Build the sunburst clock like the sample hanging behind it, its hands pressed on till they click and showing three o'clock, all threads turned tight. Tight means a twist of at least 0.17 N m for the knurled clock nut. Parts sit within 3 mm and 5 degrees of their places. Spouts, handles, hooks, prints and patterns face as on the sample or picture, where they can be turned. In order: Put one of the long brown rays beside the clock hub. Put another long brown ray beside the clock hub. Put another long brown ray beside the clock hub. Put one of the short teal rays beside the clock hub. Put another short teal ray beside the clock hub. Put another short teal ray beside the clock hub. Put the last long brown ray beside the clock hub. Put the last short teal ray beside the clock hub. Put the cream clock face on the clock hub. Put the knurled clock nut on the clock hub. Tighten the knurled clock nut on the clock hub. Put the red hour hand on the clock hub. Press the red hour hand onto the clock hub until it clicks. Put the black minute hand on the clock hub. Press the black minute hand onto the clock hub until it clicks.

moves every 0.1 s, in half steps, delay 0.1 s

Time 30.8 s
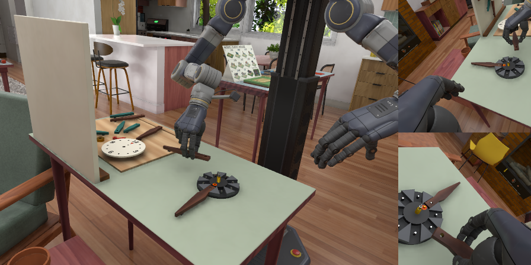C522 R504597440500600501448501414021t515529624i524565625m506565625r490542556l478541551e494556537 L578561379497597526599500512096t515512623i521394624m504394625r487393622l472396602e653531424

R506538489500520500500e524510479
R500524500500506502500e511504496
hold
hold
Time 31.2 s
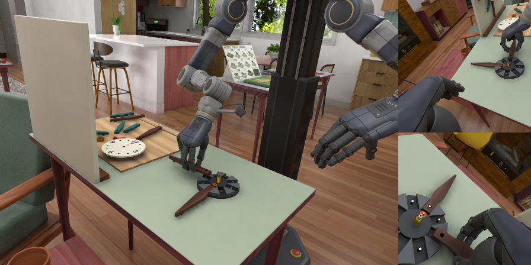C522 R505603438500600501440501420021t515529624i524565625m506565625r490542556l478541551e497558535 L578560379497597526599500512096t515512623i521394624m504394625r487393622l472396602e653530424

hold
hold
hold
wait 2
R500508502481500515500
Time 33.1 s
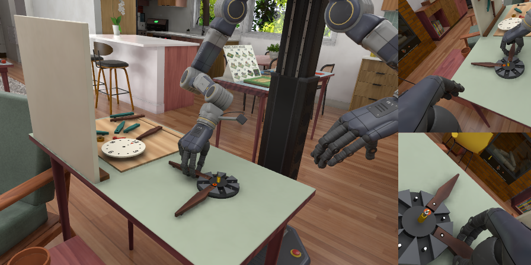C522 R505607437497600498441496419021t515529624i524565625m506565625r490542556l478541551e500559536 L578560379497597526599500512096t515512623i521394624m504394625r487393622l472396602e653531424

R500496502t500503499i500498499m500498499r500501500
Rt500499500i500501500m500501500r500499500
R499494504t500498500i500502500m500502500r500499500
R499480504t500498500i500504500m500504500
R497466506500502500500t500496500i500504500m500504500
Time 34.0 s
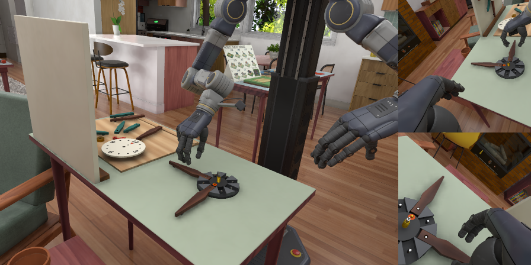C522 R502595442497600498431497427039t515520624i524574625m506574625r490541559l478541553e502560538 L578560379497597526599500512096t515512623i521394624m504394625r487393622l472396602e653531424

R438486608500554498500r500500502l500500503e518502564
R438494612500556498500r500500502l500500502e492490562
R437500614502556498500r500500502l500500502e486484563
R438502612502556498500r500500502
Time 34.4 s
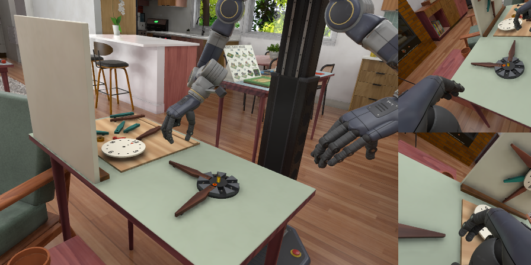C522 R488591467498600498406498466043t515518624i524576625m506576625r490540563l478539558e505560555 L578560379497597526599500512096t515512623i521394624m504394625r487393622l472396602e653531424

R438502612502556498500r500500502
R440502612502556498500r500500502
R440504612502556498500
R440508610500554498500e504478553
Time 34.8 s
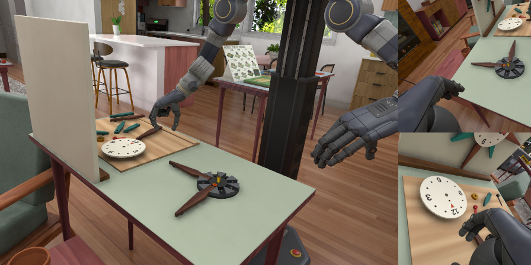C522 R474591491499600500400499508043t515518624i524576625m506576625r490540566l479539559e505555568 L578560379497597526599500512096t515512623i521394624m504394625r487393622l472396602e653530424

R445520601500550500500e482466552
R454530586500544500500e467460541
R472532550500528500500e470470524
R489530518502512500500e483488503
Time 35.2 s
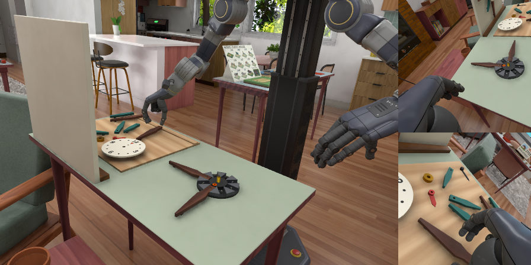C522 R463596511499600499409500542043t515518624i524576625m506576625r490540566l479539559e500548578 L578560379497597526599500512096t515512623i521394624m504394625r487393622l472396602e653530424

R499520504
R502506500500500500500
hold
hold
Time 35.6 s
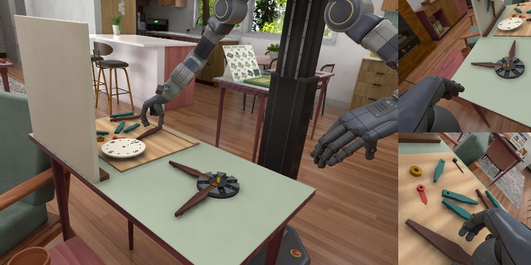C522 R462600512500600500410500545043t515518624i524576625m506576625r490540566l479539559e500548578 L578560379497597526599500512096t515512623i521394624m504394625r487393622l472396602e653530424

R500512502t500504500i500496500m500495500
R500524500500500498500t500505500i500495500
R502524500t500505500i500495500m500495500
R502520500t500504500i500495500m500495500
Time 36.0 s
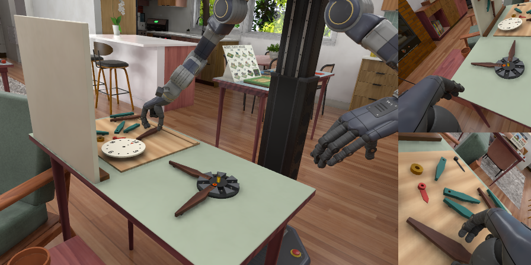C522 R462603512500600500411500545035t515522624i524572625m506571625r490540566l479539559e500548577 L578560379497597526599500512096t515512623i521394624m504394625r487393622l472396602e653530424

Rt500504500i500495500m500495500
Rt500504500i500495500m500495500
Rt500504500i500495500m500494500
R500500502t500504500i500495500m500494500
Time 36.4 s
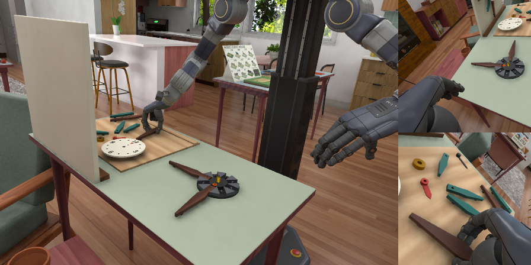C522 R463605512501600500410500545025t515526624i524566626m506566626r490540566l479539559e500548577 L578560379497597526599500512096t515512623i521394624m504394625r487393622l472396602e653530424

Rt500501500i500499500m500499500
Rt500507498i499498499m500498498r500500499
R502498502t501513496i499496498m500496497r500500497l500500498
R502484502t501516496i499493498m500493497l501500497
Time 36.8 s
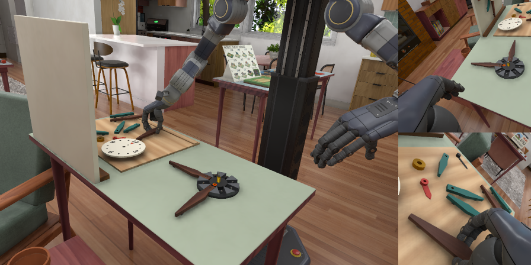C522 R462605512501600500410500545022t515527624i524565625m506564625r490540565l478539559e500548577 L578560379497597526599500512096t515512623i521394624m504394625r487393622l472396602e653530424

R504466499t501514496r500500497
R524448479t501513497r500500497l501501498
R548442455m499492497r500500497l501500498
R569454434r500500497l500500498
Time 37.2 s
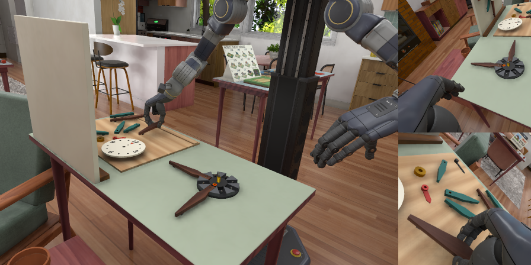C522 R468595507500600500410500544021t515528624i524564625m507564625r490540561l479540555e500551573 L578560379497597526599500512096t515512623i521394624m504394625r487393622l472396602e653530424

R581474422
R576490429r500501497l500500498e556552414
R564498443e599552427
R557498450500496500500r500501498l500501498e605540440
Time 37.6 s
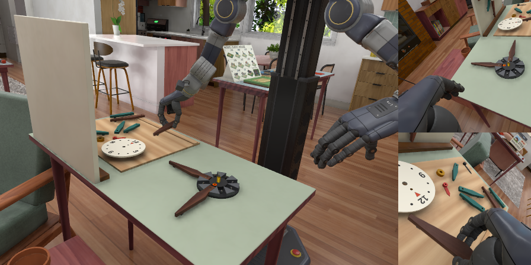C522 R484591491501600500411500545021t515527624i524564625m506564625r490541558l479540553e512562554 L578560379497597526599500512096t515512623i521394624m504394625r487393622l472396602e653530424

R554498454500474502500e547516471
R549500457498450502500e483496503
R543500460498436500500t501514496r499501499l500501499e444486519
R540502464500430498500e432480520
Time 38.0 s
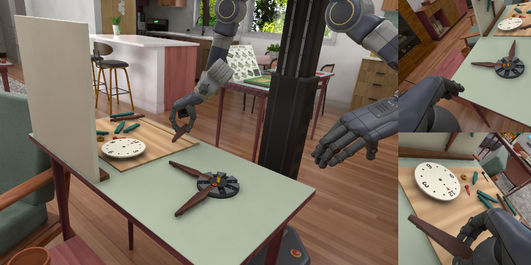C522 R495591481500600500401500513021t515527624i524564625m506564625r490541557l478541552e513563552 L578560379497597526599500512096t515512623i521394624m504394625r487393622l472396602e653530424

R540500464500428500500
R542498462498426500500r500502499e428472509
R542500462498426498500e428468505
R542500462500426498500e439468502
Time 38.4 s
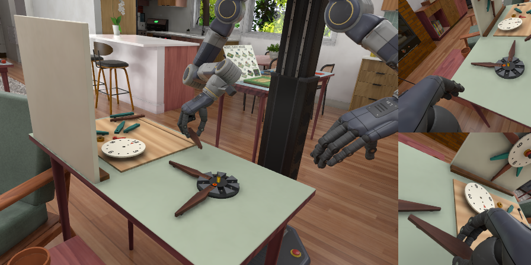C522 R504591472500600500409500458021t515528624i524564625m506564625r490543556l478542551e498557554 L578560379497597526599500512096t515512623i521394624m504394625r487393622l472396602e653531424

R542498464500426500500e445468499
R540498464498428500500
R541500462498428498500
R541500462498426498500e456472487
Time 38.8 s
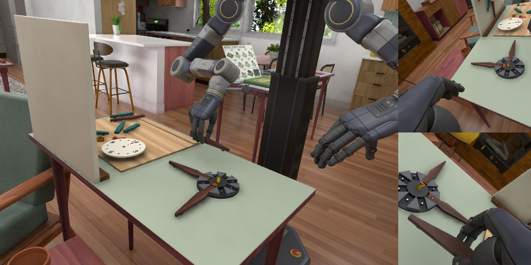C522 R513592463499600501446500416021t515528624i524564625m506564625r490543556l478542551e486550552 L578560379497597526599500512096t515512623i521394624m504394625r487393622l472396602e653530424

R541500462498426498500e457470479
R539498462498426500500
R539500462498426500500
R539504462498428498500
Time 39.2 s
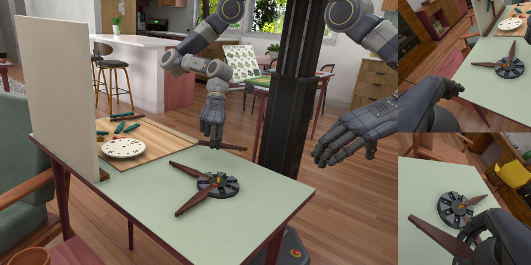C522 R523592455499600501501501400021t515528624i524564625m506564625r490543556l478542551e475542544 L578560379497597526599500512096t515512623i521394624m504394625r487393622l472396602e653530424

R539508462498428498500
R538510464498428498500
R534512467498434498500
R527516472498442498500
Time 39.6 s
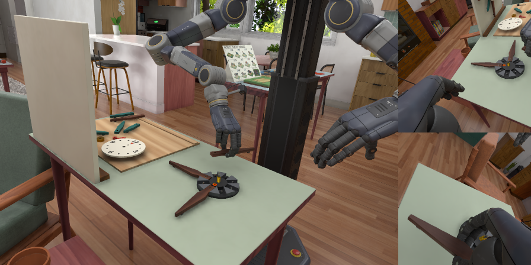C522 R531595447500600500553501415021t515528624i524564625m506564625r490543556l478542551e466526525 L578560379497597526599500512096t515512623i521394624m504394625r487393622l472396602e653531424

R520520477498446498500
R515524480498454500500
R510528489498468500500
R504528501500482498500
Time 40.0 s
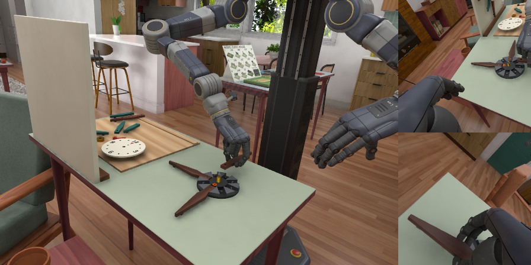C522 R535601442500600500578500438021t515528624i524564625m506564625r490543556l478542551e467519511 L578560379497597526599500512096t515512623i521394624m504394625r487393622l472396602e653531424

R499518504500492498500
hold
hold
hold
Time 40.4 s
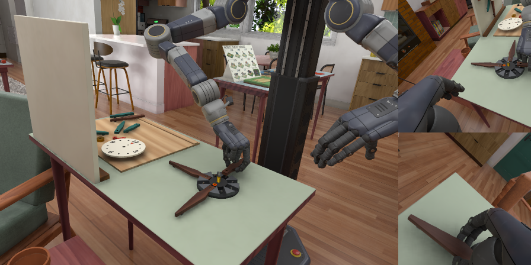C522 R535603442501600500580500441021t515528624i524564625m506564625r490543556l478542551e468521511 L578560379497597526599500512096t515512623i521394624m504394625r487393622l472396602e653531424

R498506502488500484500i499493498m500494498
R494512501480500471500
R491508503485500477500
R495504503e507518517
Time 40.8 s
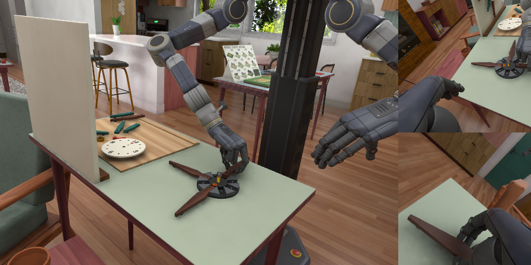C522 R534605442515598491579482441021t515528624i524564625m506564625r490543556l478542551e470532523 L578560379497597526599500512096t515512623i521394624m504394625r487393622l472396602e653531424

R500506502503500505500
R504506501508500511500
R506508499511500518500
R507508497515500521500
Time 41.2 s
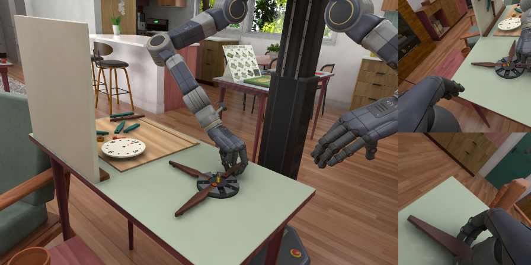C522 R534606442510599495580489441021t515528624i524564625m506564625r490543556l478542551e469529520 L578560379497597526599500512096t515512623i521394624m504394625r487393622l472396602e653530424

R504504499510500514500
hold
R499498504
hold
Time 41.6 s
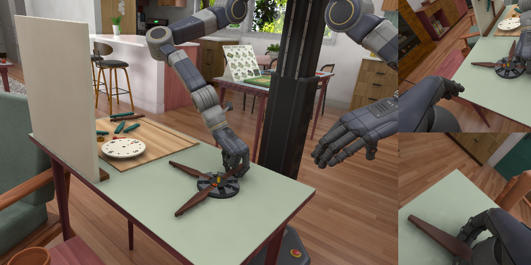C522 R535607441502600501580499440021t515528624i524564625m506564625r490543556l478542551e469523510 L578560379497597526599500512096t515512623i521394624m504394625r487393622l472396602e653530424

hold
hold
Rt501507499i499496499m500496499
R500496502t499500500i500499500m500499500
Rt500499500i500502500m500502500
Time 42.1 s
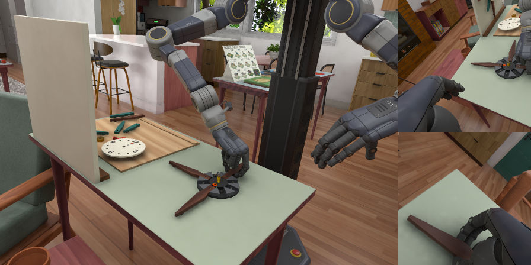C522 R535607441502600501580499441023t515527624i524564625m506564626r490543556l478542551e469523510 L578560379497597526599500512096t515512623i521394624m504394625r487393622l472396602e653530424

R500494502t500498500i500503500m500503500
R499482504t500497500i500504500m500504500
R497466506t500494500i500507500m500507500r500499502l500499501e488474498
R478446513500508500500t500496500r500498505l500499504e473456514
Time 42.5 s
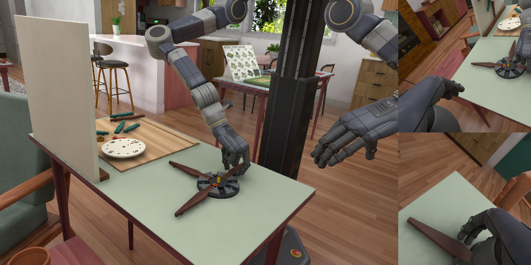C522 R535604442502600501580499440029t515524624i524568625m506568626r490543556l478542551e469522511 L578560379497597526599500512096t515512623i521394624m504394625r487393622l472396602e653530424

R454434523500516500500r500499504l500499503e461446538
R425446539500522500500r500498506l501499505
R403468551502524498500r500499505l501499504
R392486556502526498500l501499504e475484603
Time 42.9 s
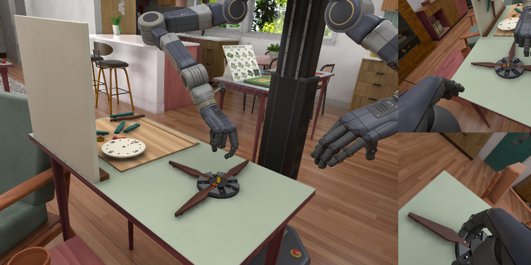C522 R519592449502600501570499429037t515521624i524573625m506573626r490541563l478540557e459511526 L578560379497597526599500512096t515512623i521394624m504394625r487393622l472396602e653531424

R390494555502526500500r500500502e486488603
R390498553502526500500r500500502e496494601
R390500553500526498500l500500501e505498596
R390500555500526500500e510496587
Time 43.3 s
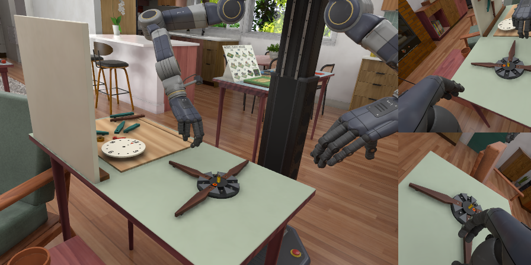C522 R497591459503600501556499417037t515521624i524573625m506573626r490541566l479539559e457509544 L578560379497597526599500512096t515512623i521394624m504394625r487393622l472396602e653530424

R390500555502526500500e516500579
R390500553502526500500e521506572
R390500553500526500500e521508558
R390500553500524498500e520506550
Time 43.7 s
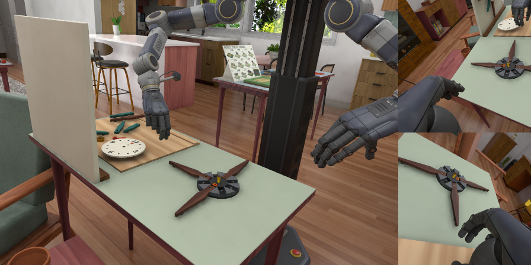C522 R469591473504600501536499407037t515521624i524573625m506573626r490541566l478539560e462509566 L578560379497597526599500512096t515512623i521394624m504394625r487393622l472396602e653531424

R390498553502526498500e518508537
R390498553502526500500e516508529
R390500553500526500500e513504522
R392500554500526500500
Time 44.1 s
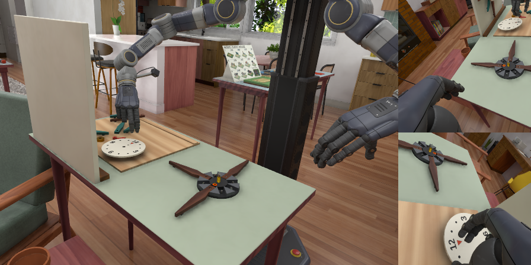C522 R445591485505600500517499401037t515521624i524573625m506573626r490541566l478539560e466511574 L578560379497597526599500512096t515512623i521394624m504394625r487393622l472396602e653531424

R390500553502526500500
R390502553502526500500e499508492
R394508552500526500500e491506480
R403518547500524500500
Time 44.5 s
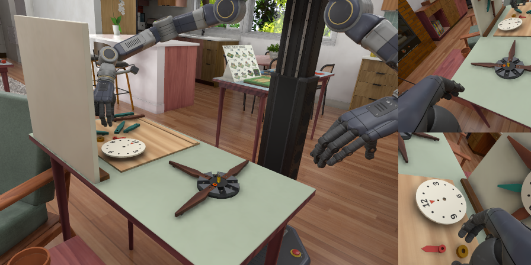C522 R420592497506600500496500400037t515521624i524573625m506573626r490541566l478539560e466513573 L578560379497597526599500512096t515512623i521394624m504394625r487393622l472396602e653530424

R419530540500520500500
R453534525500512500500
R486532510502506502500
R500518502502502502500
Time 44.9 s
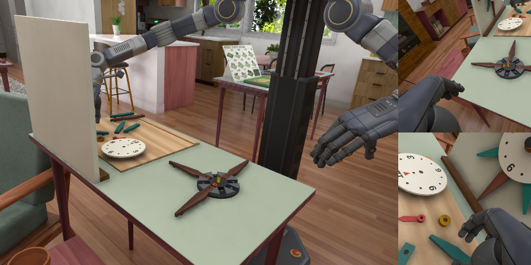C522 R409600502506600499486500401037t515521624i524573625m506573626r490541566l478539560e466519567 L578560379497597526599500512096t515512623i521394624m504394625r487393622l472396602e653531424

hold
hold
hold
R502512500t500504500i500495500m500495500
R502524500t500505500m500494500
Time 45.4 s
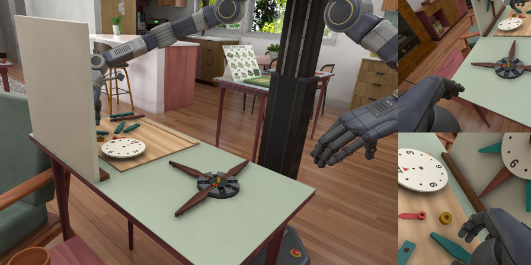C522 R409600502506600499486500401037t515521624i524573625m506573626r490541566l478539560e466520566 L578560379497597526599500512096t515512623i521394624m504394625r487393622l472396602e653531424

R502524498t500505500i500494500m500494500
R502518500500502502500t500504500i500494500m500494500
R502510500t500504500i500494500m500494500
R502502502t500504500i500494500m500494500
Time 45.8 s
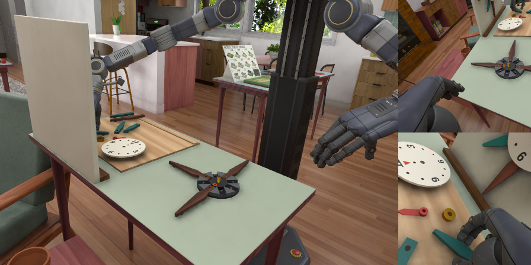C522 R409606502505600499485500401023t515527624i524565626m506565626r490541566l478539560e467523564 L578560379497597526599500512096t515512623i521394624m504394625r487393622l472396602e653531424

R502500502500500500500t500505500i500494500m500494500
R502500502t500499500i500494500m500499500
Rt500503499i499498499m500497499
Rt501510497i499497498m500496497r500500498l501500499
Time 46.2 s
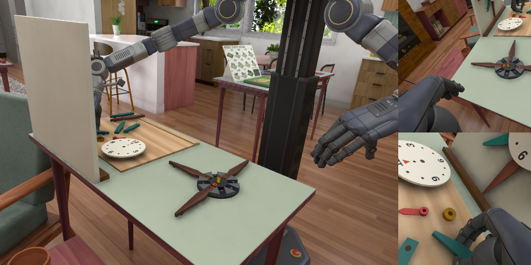C522 R409606502505600499485500401018t515527625i525560626m506561626r490541566l478539560e467523564 L578560379497597526599500512096t515512623i521394624m504394625r487393622l472396602e653531424

R502498502t502516496i499496498m499493497r500500497l501500497
R500484502t502516496i499494498
R504466499500498500500r500500497l501500497e492476511
R526448488500484500500t501514496i498493498m500492497r500500497l501500497e495466521
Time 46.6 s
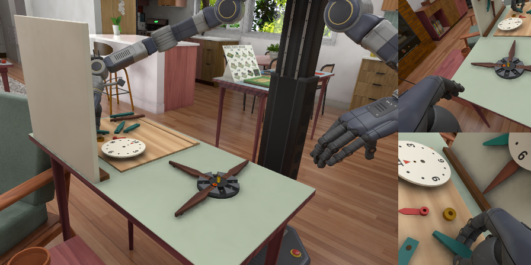C522 R409603502505600499486500401016t515530624i524560625m506561626r490541563l479539557e466520566 L578560379497597526599500512096t515512623i521394624m504394625r487393622l472396602e653530424

R550438476500470500500e496464524
R577450462500458500500r500500497l500500498e497474516
R599470453500452502500e495482505
R608486446500450500500r500501497l500501498e495490495
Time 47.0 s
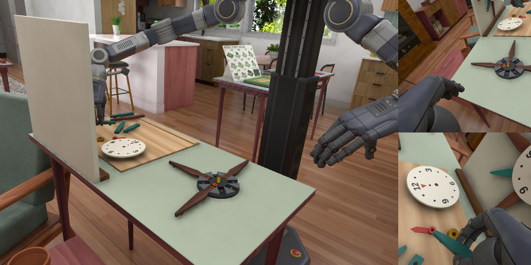C522 R419593497505600501506500400016t515530624i523560625m506561626r490540560l479539554e466515569 L578560379497597526599500512096t515512623i521394624m504394625r487393622l472396602e653531424

R610494447500450500500e492496485
R610498445498450500500e490500474
R610498445498450500500r499501498l500501499e487502466
R610500447498450500500e485502457
